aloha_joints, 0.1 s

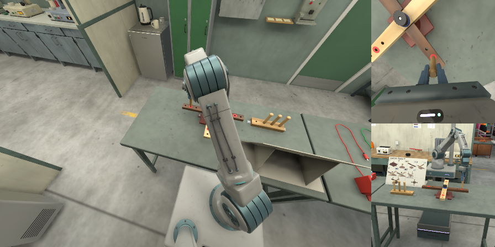R joints -46 43 -27 79 21 63 138, 581 294 178, 0 0 -100, -84 54 0, 18. Torso joints 586. Base. Camera -7 169 727, 55 15 -82, 27 -96 0
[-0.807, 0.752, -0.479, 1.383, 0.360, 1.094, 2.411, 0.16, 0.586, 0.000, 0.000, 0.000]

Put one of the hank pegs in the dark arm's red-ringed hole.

[-0.810, 0.757, -0.479, 1.391, 0.360, 1.082, 2.411, 0.00, 0.586, 0.000, 0.000, 0.000]
